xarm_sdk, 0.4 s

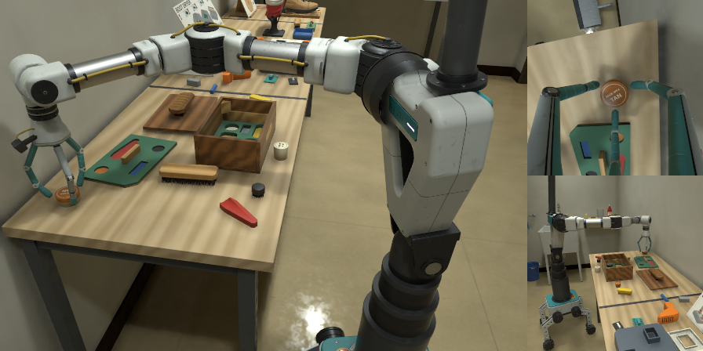R 770 -277 26, 0 0 -100, 55 -83 0, 70, tips 0 -41 200, 35 21 199, -36 21 200. Base. Camera 399 601 633, -10 -83 -55, -99 11 2
arm.set_servo_cartesian([770.3, -277.5, 25.9, 180.0, 0.0, 33.6])
arm.set_gripper_position(339)
arm.move_thumb(0.0, -41.3, 199.9)
arm.move_index(35.3, 20.8, 199.4)
arm.move_middle(-36.0, 20.8, 199.8)
base.move(0.0, 0.0, 0.0)

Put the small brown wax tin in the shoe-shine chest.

arm.set_servo_cartesian([770.2, -277.6, 26.0, 180.0, 0.0, 33.6])
arm.set_gripper_position(180)
arm.move_thumb(0.0, -28.8, 199.9)
arm.move_index(25.4, 14.6, 199.4)
arm.move_middle(-25.6, 14.5, 199.8)
